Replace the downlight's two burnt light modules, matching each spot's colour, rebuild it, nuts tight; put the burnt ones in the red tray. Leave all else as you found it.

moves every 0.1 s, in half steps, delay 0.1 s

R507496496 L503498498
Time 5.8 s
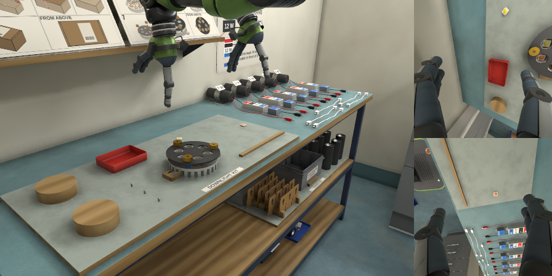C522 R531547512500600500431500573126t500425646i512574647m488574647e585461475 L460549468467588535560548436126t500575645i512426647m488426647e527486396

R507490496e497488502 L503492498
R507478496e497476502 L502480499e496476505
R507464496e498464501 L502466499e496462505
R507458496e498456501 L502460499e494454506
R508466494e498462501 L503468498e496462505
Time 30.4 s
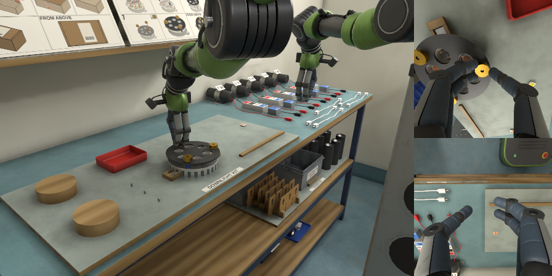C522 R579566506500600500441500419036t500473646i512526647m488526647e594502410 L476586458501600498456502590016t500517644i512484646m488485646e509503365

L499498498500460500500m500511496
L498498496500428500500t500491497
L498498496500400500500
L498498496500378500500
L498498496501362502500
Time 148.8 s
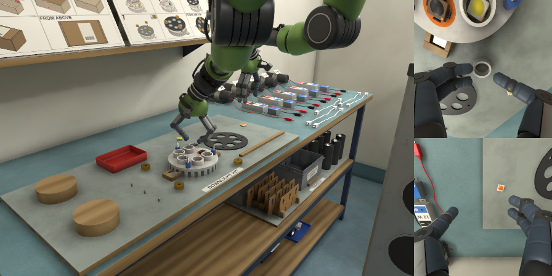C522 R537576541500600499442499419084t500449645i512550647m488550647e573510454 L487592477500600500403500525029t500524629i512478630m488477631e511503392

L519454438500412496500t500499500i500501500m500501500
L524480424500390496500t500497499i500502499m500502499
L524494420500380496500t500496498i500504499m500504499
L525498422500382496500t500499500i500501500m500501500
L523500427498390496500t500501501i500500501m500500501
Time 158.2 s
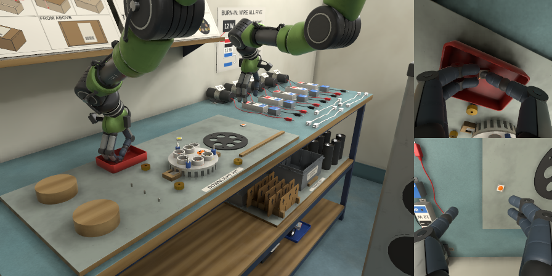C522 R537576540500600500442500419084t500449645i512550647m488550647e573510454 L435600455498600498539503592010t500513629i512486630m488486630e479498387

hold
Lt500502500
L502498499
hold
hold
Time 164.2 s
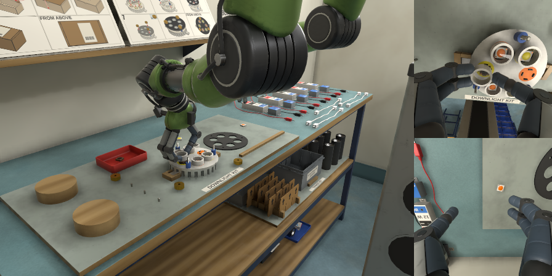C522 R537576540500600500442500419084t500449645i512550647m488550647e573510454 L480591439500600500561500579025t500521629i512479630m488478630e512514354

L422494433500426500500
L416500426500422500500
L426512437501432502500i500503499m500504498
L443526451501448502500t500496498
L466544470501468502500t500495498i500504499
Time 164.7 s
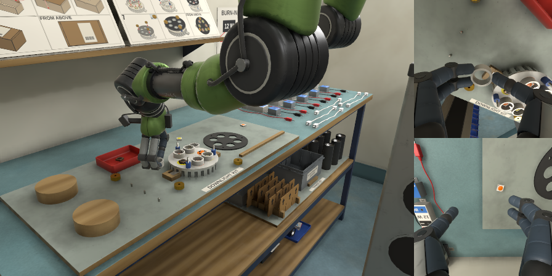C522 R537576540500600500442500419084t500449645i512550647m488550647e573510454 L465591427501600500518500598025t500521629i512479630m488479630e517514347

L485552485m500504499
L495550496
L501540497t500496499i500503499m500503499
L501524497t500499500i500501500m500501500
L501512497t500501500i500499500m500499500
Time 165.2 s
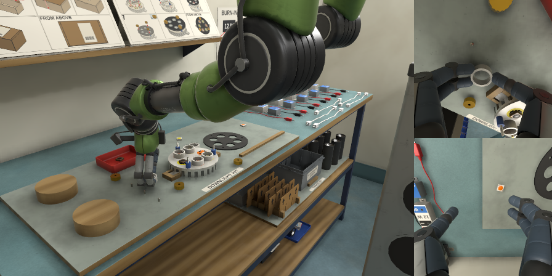C522 R537576540500600500442500419084t500449645i512550647m488550647e573510454 L462601424500600500508500600025t500521629i512479630m488478630e516514348

Lt500502500i500498500m500498500
Lt500503500i500496500m500497500
Lt500504500i500495500m500496500
Lt500505500i500495500m500496500
hold
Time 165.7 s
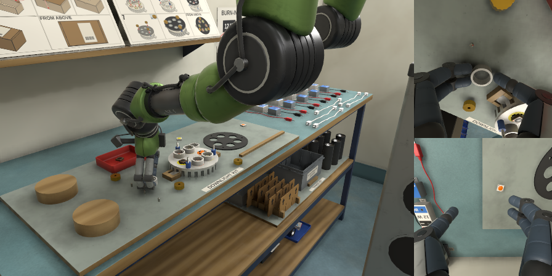C522 R537576540500600500442500419084t500449645i512550647m488550647e573510454 L462601424500600501508499600033t500525630i512475631m488475631e516514348

hold
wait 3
L502480499t500495500i500505500m500505500
L503458501
L510434506498508501500t500495500i500505500m500505500
L524424517498522501500t500499500i500501500m500501500
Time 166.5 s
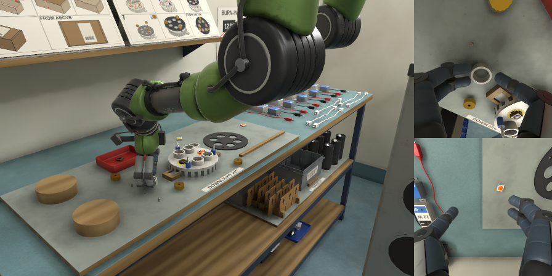C522 R537576540500600500442500419084t500449645i512550647m488550647e573510454 L462598425500600501508499600031t500524630i512476631m488476631e517514347

L551440537496546500500t500496498i500503499m500503499
L573464557496568500500t500499500i500501500m500501500
L582486566496578500500t500497499i500502499m500502499
L579494565496576500500t500501501i500500501m500500501
L565498552498562501500i500501500
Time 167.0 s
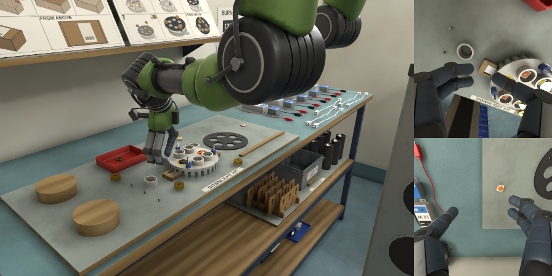C522 R537576540500600500442500419084t500449645i512550647m488550647e573510454 L471589432499600498538502592026t500522629i512478630m488479630e515514349

L549498538500546500500
L531498520500526500500
Lm500501500
hold
L500500500
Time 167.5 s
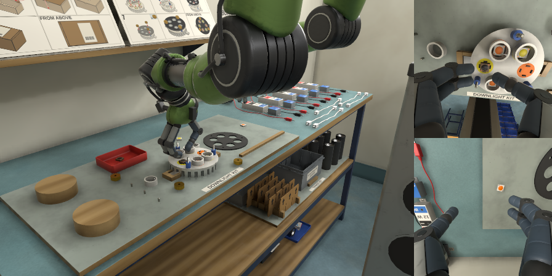C522 R537576540500600500442500419084t500449645i512550647m488550647e573510454 L481588440497600497565504576027t500522629i512479630m488478631e512514354

hold
hold
L501502497
L501506497
L501510497
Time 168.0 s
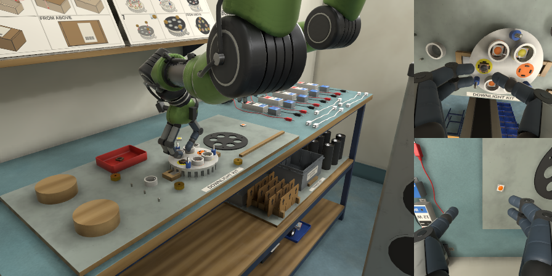C522 R537576540500600500442500419084t500449645i512550647m488550647e573510454 L481589440497600497565504576026t500522629i512479630m488479631e512514354

L501512497501502497500
L499514498
L499514498
L501514497500500500500
L501512497
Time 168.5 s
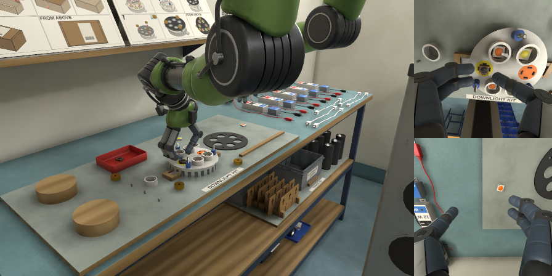C522 R537576540500600500442500419084t500449645i512550647m488550647e573510454 L480591440498600498566503575026t500522629i512479630m488479631e511513355

L502510499
L502512499
L502512499
L501512497
L499512498
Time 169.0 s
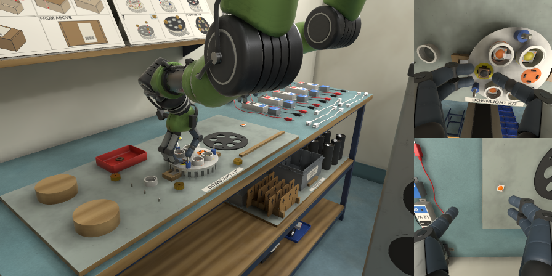C522 R537576540500600500442500419084t500449645i512550647m488550647e573510454 L481594440498600497565503576026t500522629i512479630m488479631e511513356

L501512497
L501510497
L501498497
hold
Lt500501502
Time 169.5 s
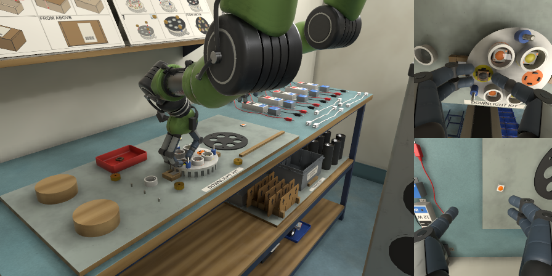C522 R537576540500600500442500419084t500449645i512550647m488550647e573510454 L481595440498600498565503576025t500521628i512479630m488479631e511513356

hold
hold
Lt500501501
Lt500495500i500505500m500505500
hold
Lt500495500m500505500
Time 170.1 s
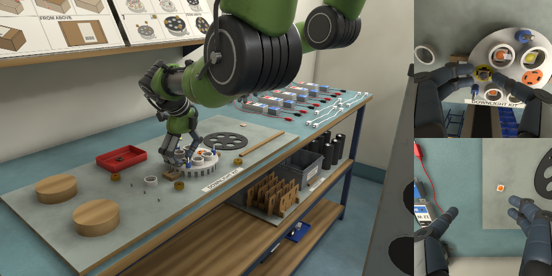C522 R537576540500600500442500419084t500449645i512550647m488550647e573510454 L481595440498600498565503576025t500521630i512480630m488480631e511513356

Lt500495500i500505500m500506500
Lt500501500i500505500m500505500
Lt500501500i500505500m500505500
Li500505500m500501499
Lt500497499i500500499m500501499
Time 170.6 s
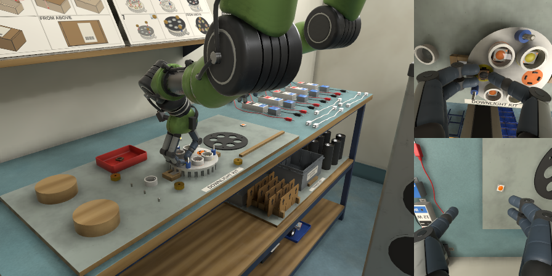C522 R537576540500600500442500419084t500449645i512550647m488550647e573510454 L481595440498600497565503576013t500517630i512487631m488487631e511513356

Lt500495498i500501499m500502498
hold
hold
L501502497
hold
L501500497m500503499
hold
hold
hold
L501502497
hold
L501500497
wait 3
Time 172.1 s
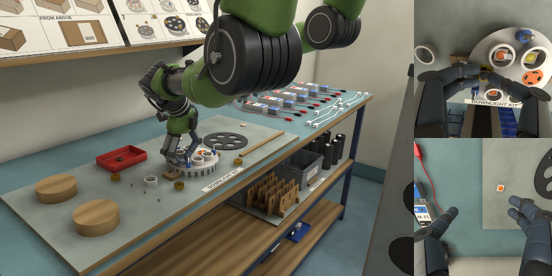C522 R537576540500600500442500419084t500449645i512550647m488550647e573510454 L481595440498600497565503576011t500515629i512487630m488488630e511513356

L501490497
L499480498
L497462499
L488454502t500497499i500502499
L459460508500496500500t500496499m500503499
L424474519500494500500t500496498i500503499
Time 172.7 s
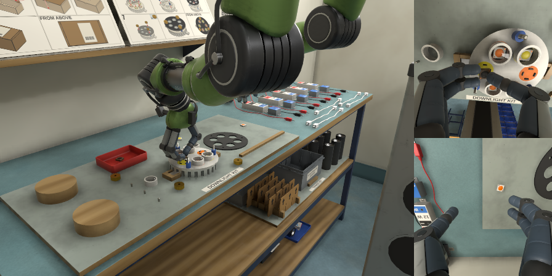C522 R537576540500600500442500419084t500449645i512550647m488550647e573510454 L480590440498600498565503576009t500514628i512488630m488489630e511514355

L393486529500492500500t500495497m500504498
L377494533500492500500t500494497i500504498m500505497
L371496534498492501500
L372498531499492503500
L376498531499492503500
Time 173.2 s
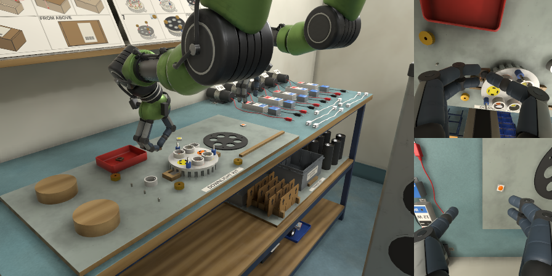C522 R537576541500600500442500419084t500449645i512550647m488550647e573510454 L458587446499600497561503579008t500514629i512488630m488489630e498510369

L388500527501492502500
L418512520
L449524511
L479524504
hold
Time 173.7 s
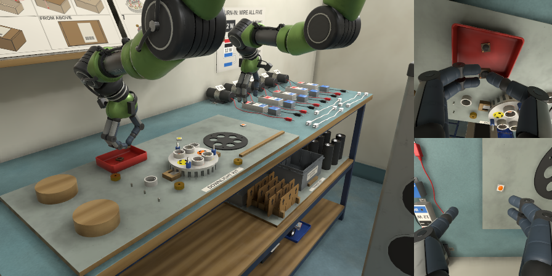C522 R537576540500600500442500419084t500449645i512550647m488550647e573510454 L440589451499600497558503581008t500514629i512488630m488489630e487505379

hold
hold
hold
hold
hold
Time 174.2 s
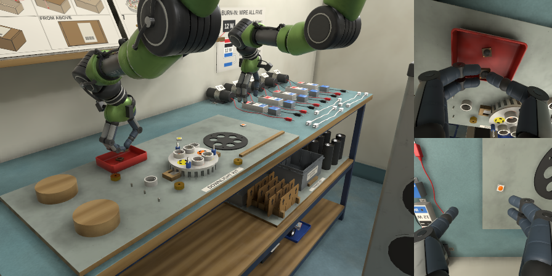C522 R537576540500600500442500419084t500449645i512550647m488550647e573510454 L439591451498600497558503581008t500514629i512488630m488489630e486504380

hold
L499500498
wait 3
L504514498
L504528498
L505540497
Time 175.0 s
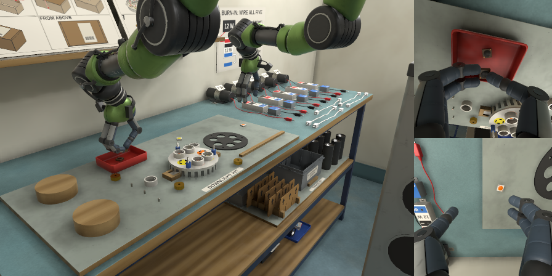C522 R537576540500600500442500419084t500449645i512550647m488550647e573510454 L439592451498600497558503581008t500514629i512488630m488489630e485504380

L503540496
L503534496
L501524497t500495497i500502499m500504498
L501514497t500498499i500501500m500501500
Lt500501500i500499500m500499500
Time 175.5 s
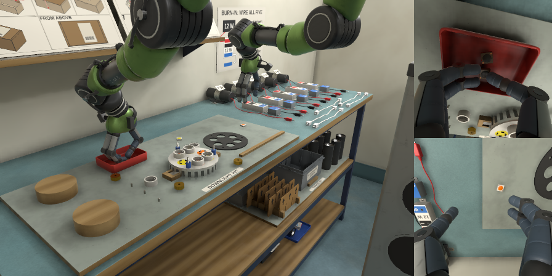C522 R537576540500600500442500419084t500449645i512550647m488550647e573510454 L439599451498600497558504581008t500514629i512488630m488489630e482501383

Lt500503500i500498500m500498500
Lt500504501i500496500m500496500
L502500499t500504501
Lt500503500
hold
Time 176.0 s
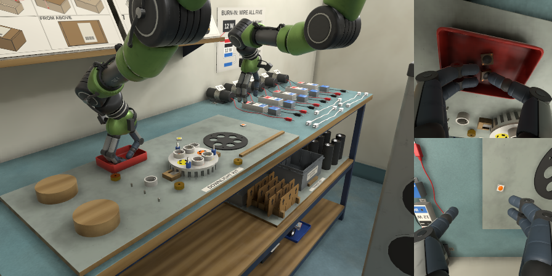C522 R537576540500600500442500419084t500449645i512550647m488550647e573510454 L439600451498600497558503581014t500517629i512485630m488485631e482501384

Lt500502500
Lt500500501i500499500m500499500
hold
Li500499500m500499500
Lm500499500
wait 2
R501494497 L501492497e497494504
R501480497e497482504 L501480497e497480504
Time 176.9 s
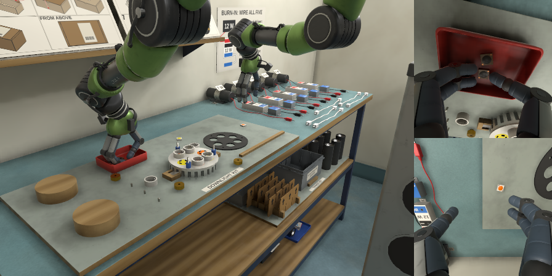C522 R537576540500600500442500419084t500449645i512550647m488550647e573510454 L439600451498600497558503581018t500518630i512483630m488483631e482501384

R501464497e497464504 L501464497e497464504
R501450497e497452504 L501452497e497450504
R501450497e497448504 L503450496e496446505
R502462499e497460504 L503462496e496458505
hold
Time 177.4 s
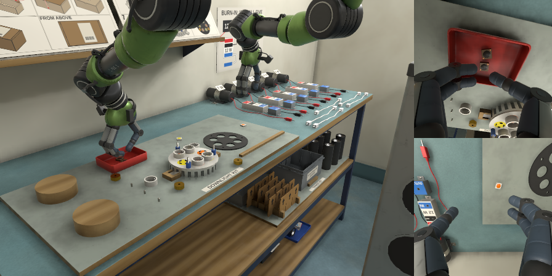C522 R537568540500600500442500419084t500449645i512550647m488550647e574504454 L439593451498600497558503581018t500518630i512483630m488483631e482495384

hold
L500496500
hold
R501498497
hold
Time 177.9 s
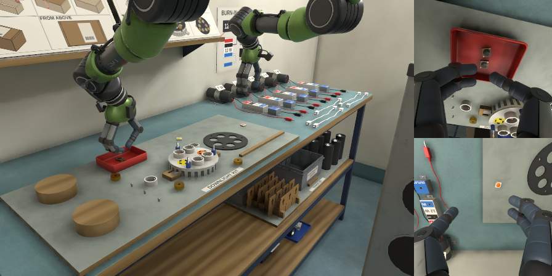C522 R537567541500600500442500419084t500449645i512550647m488550647e573501454 L439591451498600497558503581018t500518630i512483630m488483631e482492384

hold
Rt500496501i500503501m500504501
Rt500489502i500511501m500511501
Rt500481501i500518501m500518501
Rt500483500i500518500m500518499
Rt500486498i500514498m500514498
Ri500507499
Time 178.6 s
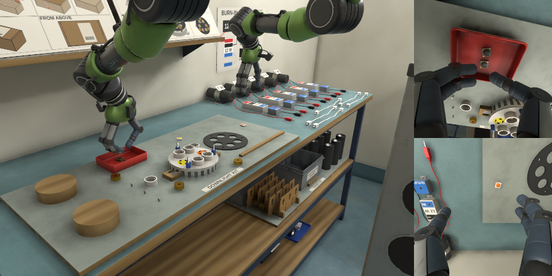C522 R537567540500600500442500419118t500432647i512567648m488567648e573501454 L439591451498600497558503581018t500518630i512483630m488483631e482492384

hold
Rt500499500
R498498496500502500500t500505500i500496500m500495500 L501494497
R494498492500514500500t500513500i500488500m500487500 L501476497
R484498486500530500500 L501450497
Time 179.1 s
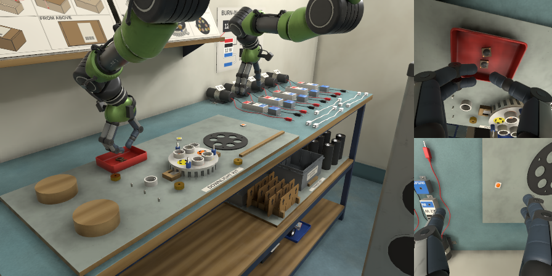C522 R537567540500600500441500419126t500427646i512571647m488571647e573501454 L439591451498600497558503581018t500518630i512483630m488483631e482492384

R472498476500554500500t500511500i500490500m500489500 L501418493500504500500
R461498469501574502500t500511500i500490500m500488500 L501400484500512500500
R450498461503592505500t500512500i500489500m500488500 L496406454505542504500
R446496458507602510500t500511500i500490500m500488500 L491428421507574510500
R445498454511606517500t500511498i500490499m500488496 L485458390509604518500
